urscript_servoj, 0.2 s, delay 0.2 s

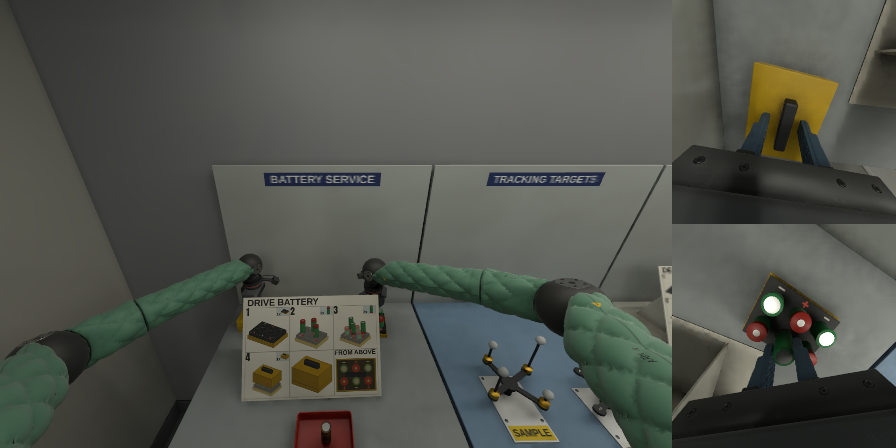R joints 79 21 -101 75 -96 72 8, 894 -30 78, 1 1 -100, 74 -67 0, 25. L joints 57 47 -65 79 68 -85 -59, 876 419 73, 0 0 -100, -100 -5 0, 40. Torso joints 843. Base. Camera 160 15 787, 91 11 -41, 12 -99 0
servoj([1.3860, 0.3731, -1.7556, 1.3046, -1.6830, 1.2650, 0.1343]) # right
rq_move(198) # right
servoj([0.9961, 0.8246, -1.1326, 1.3798, 1.1894, -1.4855, -1.0365]) # left
rq_move(163) # left
set_torso([0.843])
set_base([0.000, 0.000, 0.0000])

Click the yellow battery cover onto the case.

servoj([1.3888, 0.3637, -1.7612, 1.2937, -1.6814, 1.2807, 0.1335]) # right
rq_move(254) # right
servoj([0.9964, 0.8251, -1.1328, 1.3824, 1.1889, -1.4862, -1.0344]) # left
set_base([0.000, 0.000, -0.0005])
